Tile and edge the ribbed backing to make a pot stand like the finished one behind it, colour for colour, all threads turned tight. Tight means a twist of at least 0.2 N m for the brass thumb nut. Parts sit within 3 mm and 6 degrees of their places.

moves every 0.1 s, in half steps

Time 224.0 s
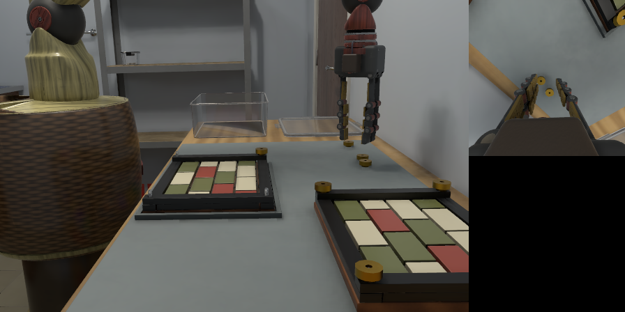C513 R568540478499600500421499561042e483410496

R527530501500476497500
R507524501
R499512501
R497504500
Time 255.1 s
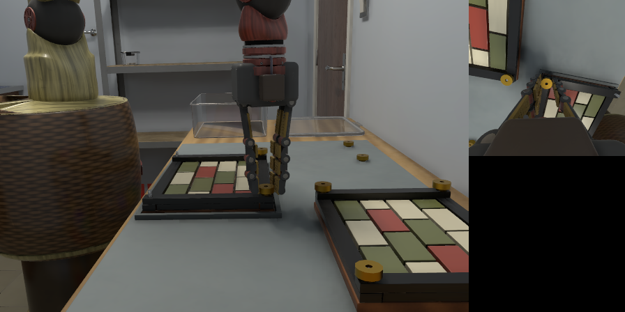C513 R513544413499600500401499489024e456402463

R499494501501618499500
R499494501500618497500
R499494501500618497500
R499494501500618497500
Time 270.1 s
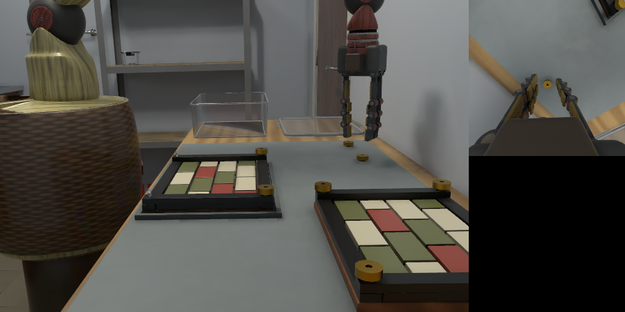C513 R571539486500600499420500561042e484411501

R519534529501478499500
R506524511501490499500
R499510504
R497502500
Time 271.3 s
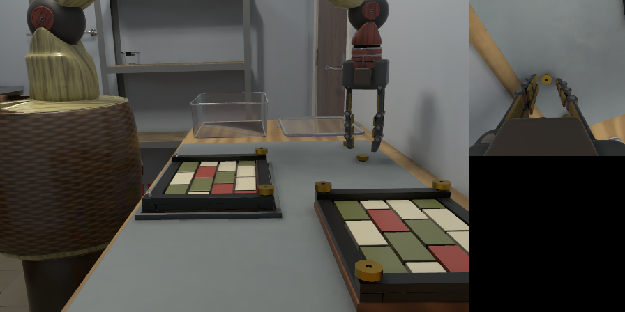C513 R574546490500600500408500540042e488416502

R500508500499466499500
R497516500499480499500
R496524502500492500500
R496522502
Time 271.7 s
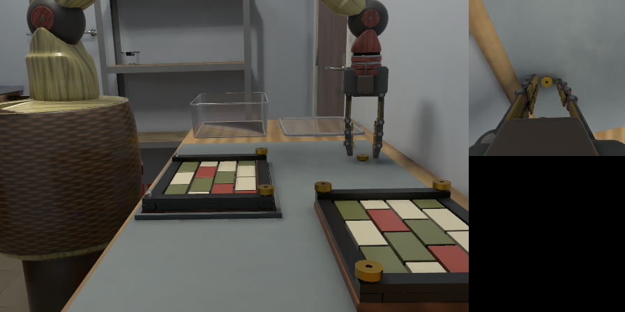C513 R574551490500600500404500528042e489418502

R499512501
R499502501
hold
R497496500499500499471
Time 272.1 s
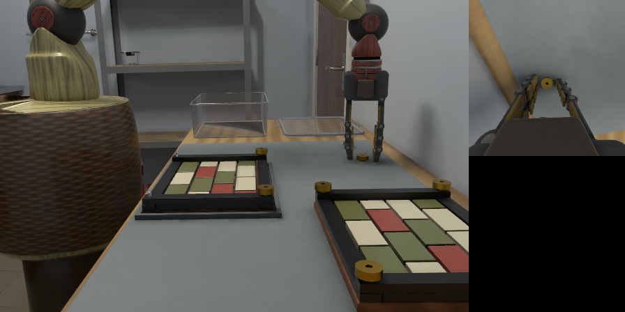C513 R574552490500600500404500528042e490419502

hold
hold
hold
hold
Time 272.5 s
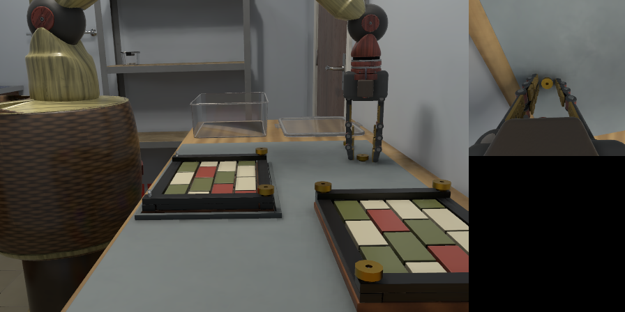C513 R574552490500600500404500528036e490419502

hold
hold
hold
hold
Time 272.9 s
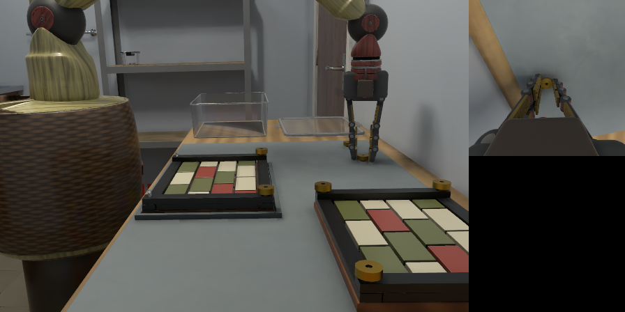C513 R574552490500600500404500528024e490419502

hold
hold
hold
R493476502500498500500
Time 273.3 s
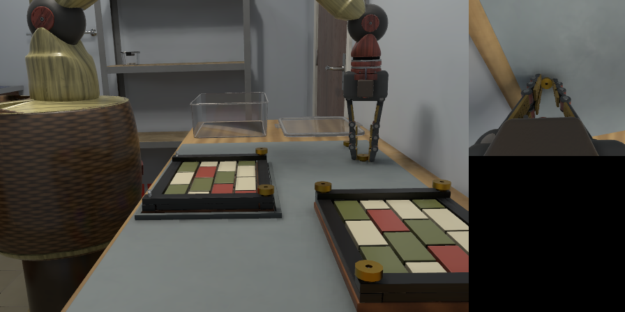C513 R574552490500600500404500528024e490419502

R483456501500492500500
R459436497500484500500
R431436495500474500500
R406442494500468500500
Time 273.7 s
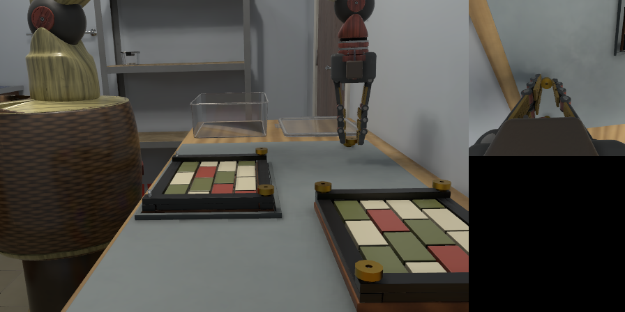C513 R564541489501600500401501515024e482409502

R391456493500466503500
R387468492500468503500
R387476492500468503500
R385482491500466503500
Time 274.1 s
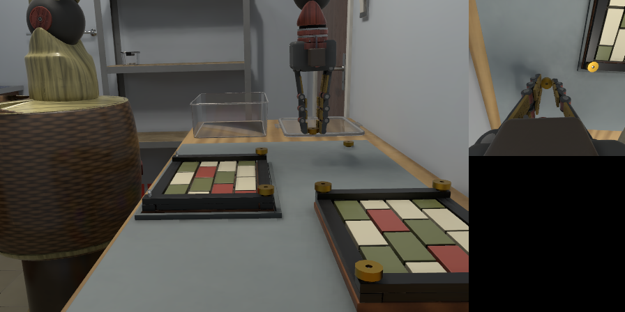C513 R542535487501600500400501491024e467395502

R384484492500466503500
R382486491499466501500
R382488491499466501500
R381492492499466501500
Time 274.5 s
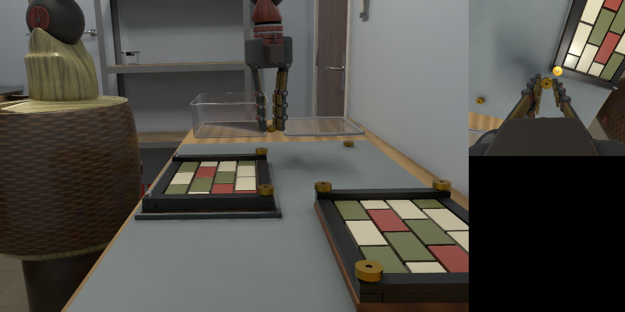C513 R521533485501600500404501470024e452385502

R382494491500466503500
R384498492500466503500
R385500491499466501500
R382504491499468501500
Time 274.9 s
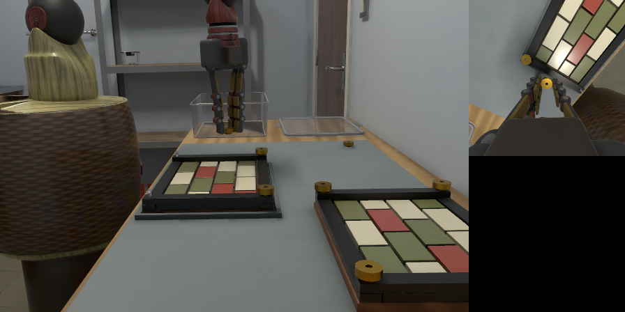C513 R494533483501600500416501446024e437379502

R382504491499468501500
R387510492497468503500
R399516493497470503500
R426522494500478503500
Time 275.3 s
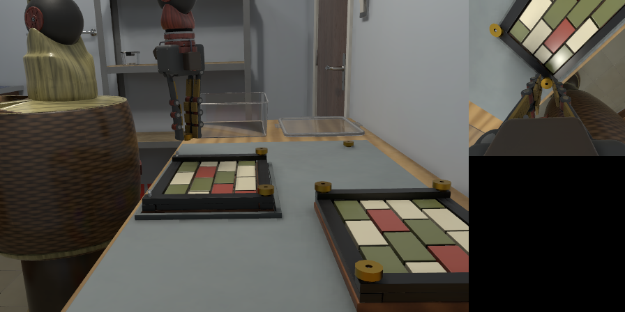C513 R473536481501600500430500429024e425376503

R455524496500486503500
R480520498499492501500
R493512499
R499504499
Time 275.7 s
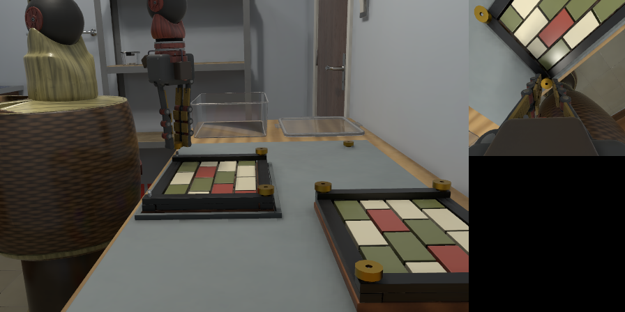C513 R469540481500600500433500426024e426377501

hold
hold
hold
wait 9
R499500501
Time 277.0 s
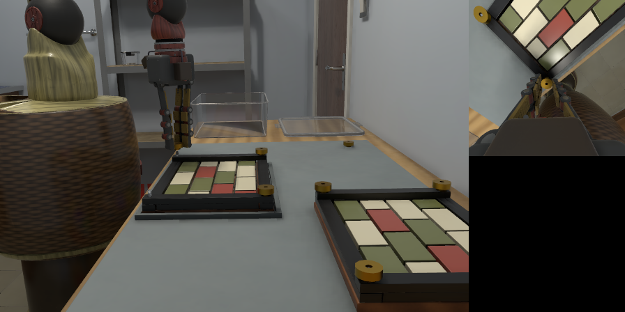C513 R469540481500600500433500426024e426378501

R499504501
R497508500
R499506499
R497504500
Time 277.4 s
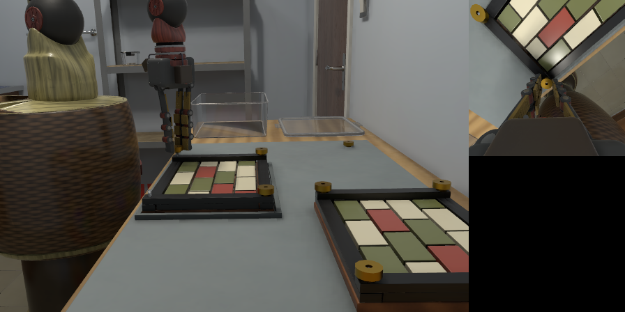C513 R469542481500600500433500426024e428378500

hold
hold
hold
R497500500
R497502500
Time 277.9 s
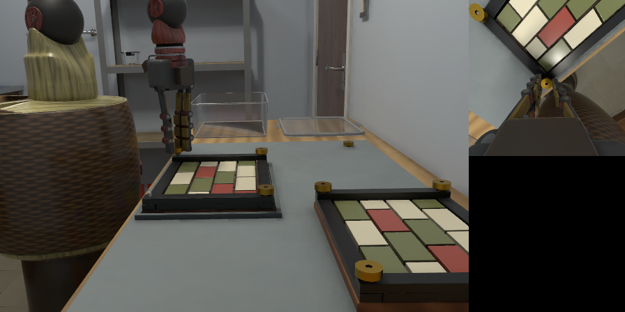C513 R469543481500600500433500426024e428379500

R499504501
R499502501
R500500500
R500500500500506500500
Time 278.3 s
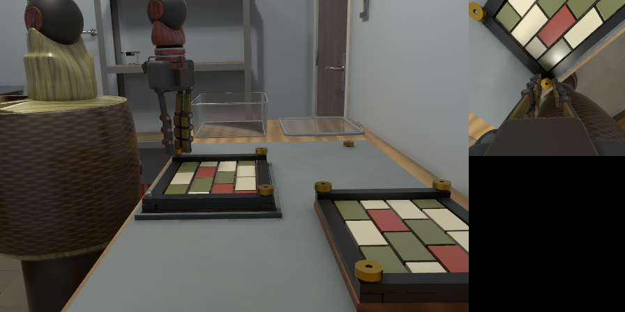C513 R469543481500600500433500426024e429379500

R500500500500542500500
R500500500501580499500
R500500500501602499500
R500500500501608499500
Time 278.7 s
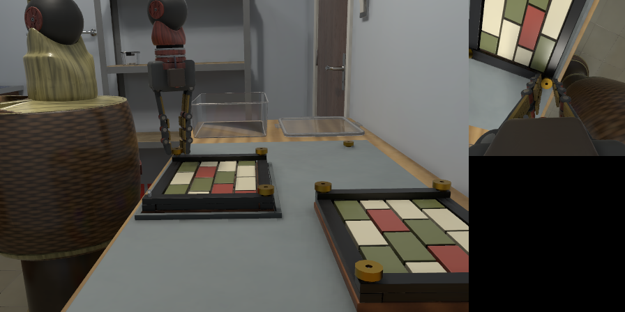C513 R469543481500600500407500463024e429379500

R500500500501608499500
R500500500501608499500
R500500500501608499500
R500500500501608499500
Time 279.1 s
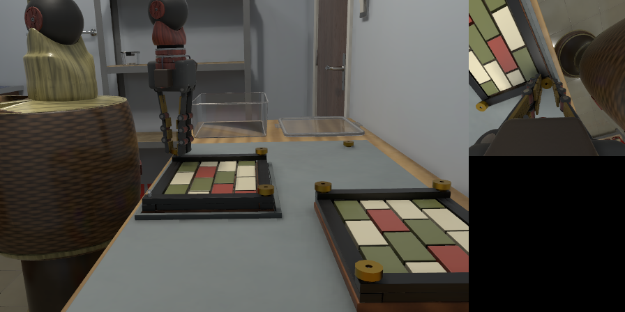C513 R469543481499600500411499545024e429379500

R500500500500608497500
R500500500500608497500
R500500500500608497500
R499500499501608499500
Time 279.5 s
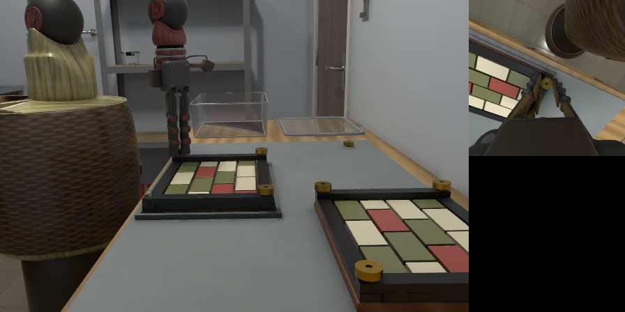C513 R469543481500600500465500594024e429379500

R499500499501608499500
R499500499500602500510
R499500499500566500509
R499500499500528500500
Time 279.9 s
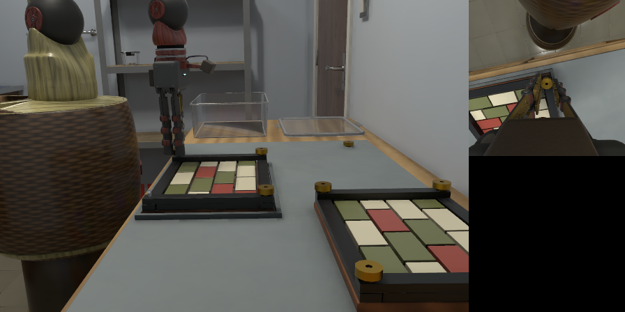C513 R469543481500600500521500598024e430379500

hold
hold
hold
hold
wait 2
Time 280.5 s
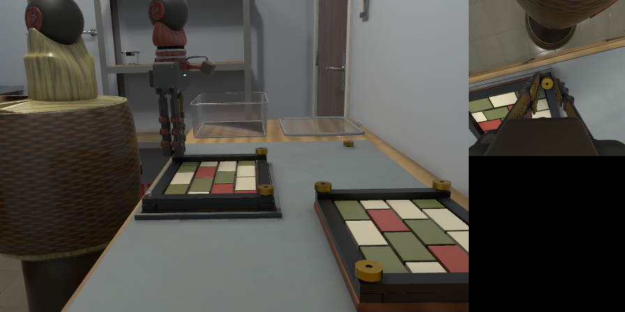C513 R469544481499600500522500597033e430379499

R499498501499454499500
R499498501499408499500
R499496501500384500500
R497496500500382500500
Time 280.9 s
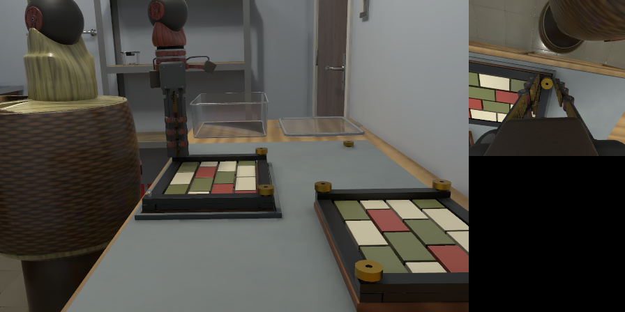C513 R469544481500600500482500598033e430379500

R497498500500382500500
R497498500500382500500
R497496500499382501500
R497496500497382500500
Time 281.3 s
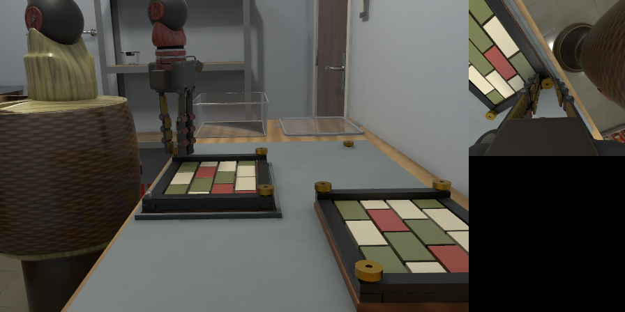C513 R469544481500600500415500553033e430379500

R499498501500382500500
R499498501500382500500
R497498500500382500500
R497498500500382500500
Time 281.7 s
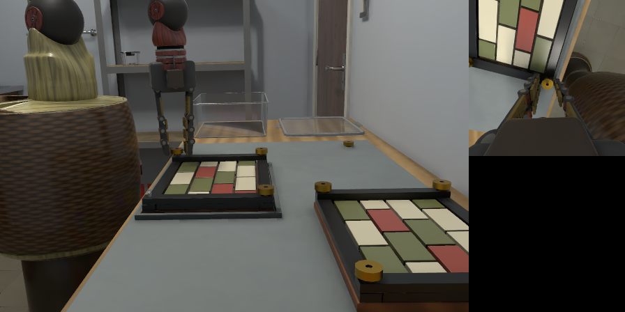C513 R469544481500600500407500463033e430379500

R497498500500382500500
R499496501497382500500
R497496500497382500500
R497496500500382500500
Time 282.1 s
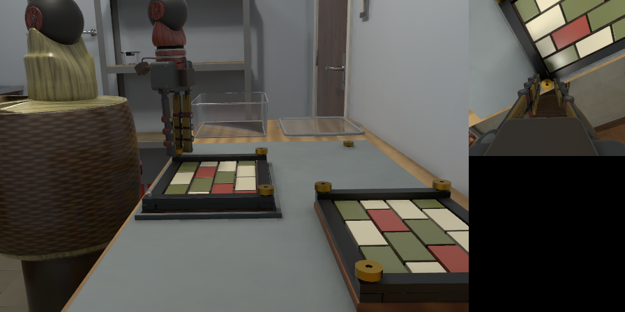C513 R469544481500600500465500406033e429379500

R497498500500382500500
R500498500500382500500
R499498501497382500500
R499496501497382500500
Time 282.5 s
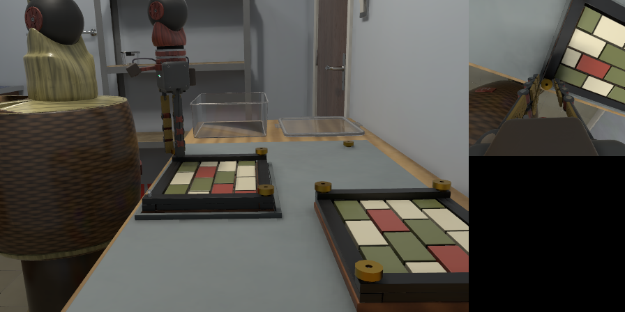C513 R469544481500600500546500411033e430379500

R497496500500382500500
R497498500500382500500
R497498500500384500500
R497498500497382500500
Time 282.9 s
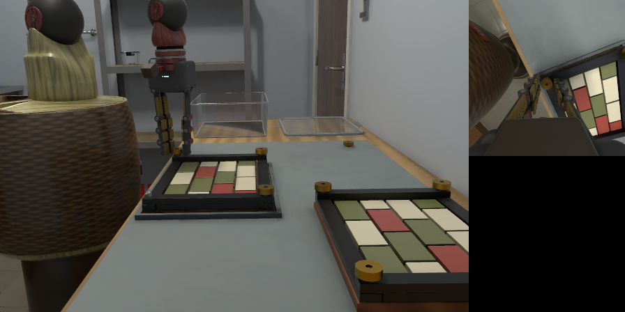C513 R469544481500600500597500474033e430379499

R500496500497382500500
R499498501500382500500
R499498501500382500500
R497498500500390500500
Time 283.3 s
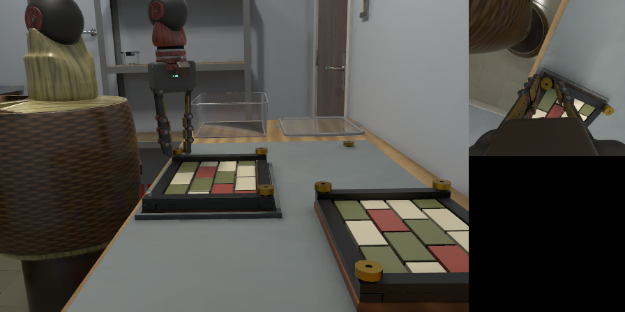C513 R469544481500600500584500554033e430379499

R497496500500428500500
hold
hold
R497498500499500499480
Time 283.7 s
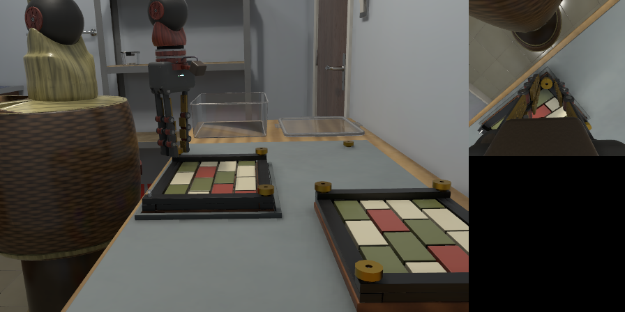C513 R469544481500600500563500578033e430379499

hold
R499498501500500500500
R499496501
hold
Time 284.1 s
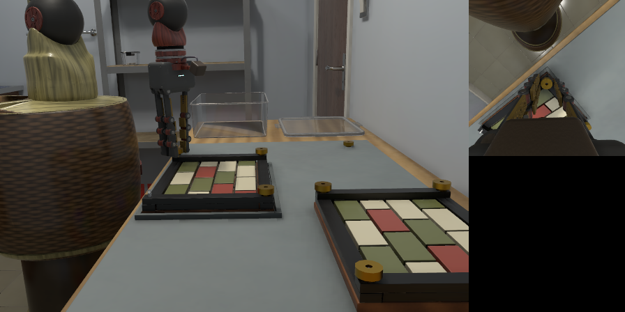C513 R469544481500600500563500578030e430379500

hold
hold
hold
hold
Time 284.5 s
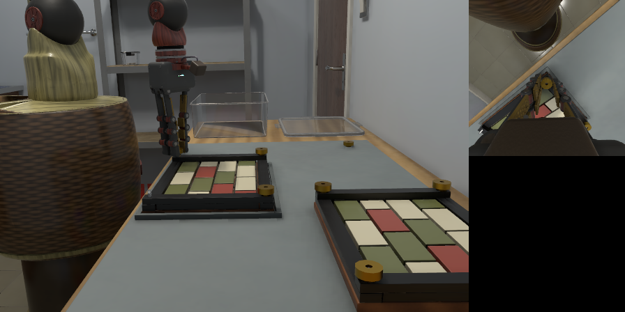C513 R469544481500600500563500578024e430379500

hold
R497498500500508500500
R497498500500546500500
R497498500500588500500
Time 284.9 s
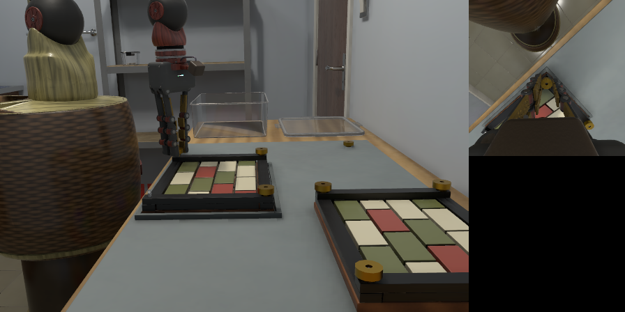C513 R469544481500600500572500570024e430379499

R497498500500612500500
R497496500500618500500
R499496501501618499500
R499496501501618499500
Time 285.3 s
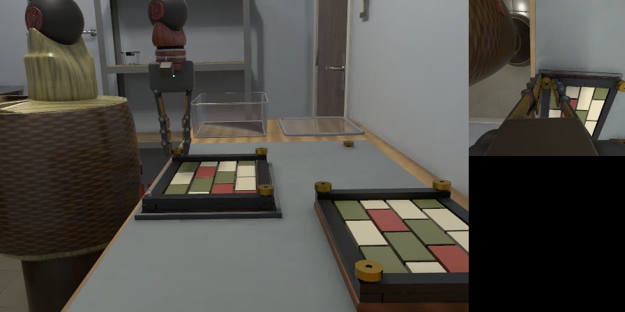C513 R469544481500600500600500496024e430379500

R499496501501618499500
R499496501501620499500
R499496501501620499500
R499496501501618499500
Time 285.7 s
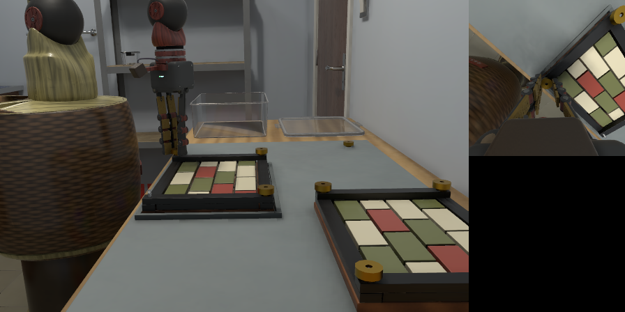C513 R469544481500600500572500430024e430379500

R499496501501618499500
R500496503501618499500
R500496503501618499500
R501496501501618499500
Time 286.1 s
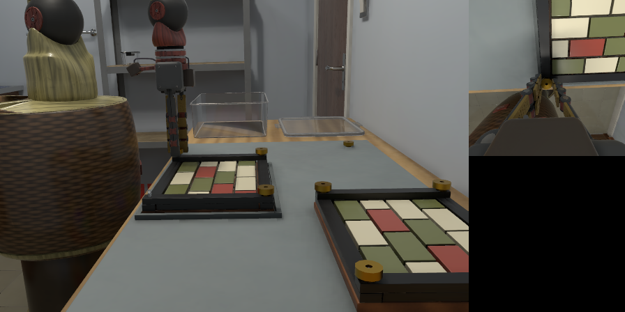C513 R469544481499600499497499400024e430379500

R501496501503618497500
R501496501503618497500
R500496500500618497500
R500496500500620497500
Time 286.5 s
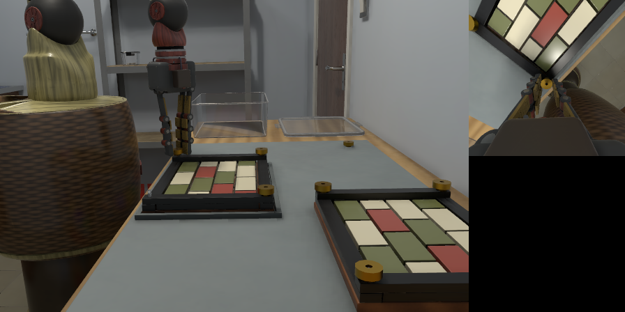C513 R469544481499600500418499443024e430380500

R500496500500620497500
R500496500501618499500
R501496499501618499500
R501496499500618497500
